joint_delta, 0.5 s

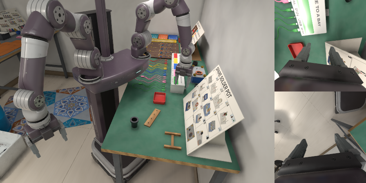R joints 60 13 38 96 0 33 -60, 239 -500 939, 0 0 -100, 0 100 0, 94. L joints 16 8 41 111 -2 19 -88, 337 271 910, 0 1 -100, 96 29 1, 63. Torso joints 722. Base. Camera 756 -555 1482, -57 58 -58, 71 70 0

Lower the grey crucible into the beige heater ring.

R500501500500501501499500 L255487505523519484740500 B500500500
